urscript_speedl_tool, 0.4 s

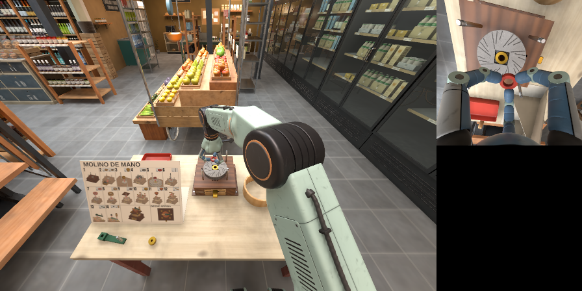R -25 529 492, 2 100 2, -33 2 -94, 25, tips 0 -22 132, 18 9 131, -17 9 132. Base. Head 0 41. Camera 717, 0 66 75, 100 0 0

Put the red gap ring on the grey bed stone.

speedl(in_tool([0.001, -0.045, 0.135, 0.00, -0.01, 0.02]), a=5)
rq_move(236)
set_thumb([0.000, 0.000, 0.000])
set_index([0.000, 0.000, 0.000])
set_middle([0.000, 0.000, 0.000])
set_base([0.000, 0.000, 0.000])
set_head([0.00, 0.00])
